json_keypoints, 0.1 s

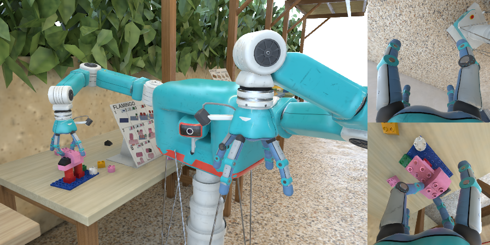R 431 -339 122, -1 1 -100, 92 39 -1, 30, tips 0 -21 123, 75 0 122, 0 22 123, -76 0 122. L 403 432 274, 0 0 -100, 0 -100 0, 126, tips 0 73 123, 73 0 123, 0 -73 123, -73 0 123. Base. Camera 811 675 482, -68 -69 -24, -71 70 1
{"right": {"points": [432.1, -339.8, 241.5, 407.9, -348.3, 121.7, 453.7, -328.8, 121.4], "thumb": [0.0, -21.3, 122.5], "index": [75.2, 0.0, 122.1], "middle": [0.0, 21.8, 122.8], "ring": [-75.7, 0.0, 121.8]}, "left": {"points": [403.5, 431.5, 393.6, 403.0, 358.5, 273.6, 403.2, 504.6, 273.6], "thumb": [0.0, 72.7, 123.1], "index": [72.8, 0.0, 123.1], "middle": [0.0, -72.8, 123.1], "ring": [-72.8, 0.0, 123.1]}, "base": [0.0, 0.0, 0.000]}

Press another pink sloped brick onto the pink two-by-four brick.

{"right": {"points": [433.0, -339.8, 245.1, 408.7, -348.3, 125.3, 454.4, -328.8, 125.0], "thumb": [0.0, -20.3, 121.5], "index": [75.1, 0.0, 122.2], "middle": [0.0, 20.9, 121.8], "ring": [-76.2, 0.0, 121.8]}, "left": {"points": [403.7, 431.5, 393.6, 403.2, 358.5, 273.6, 403.4, 504.6, 273.6]}, "base": [0.2, 0.0, 0.000]}
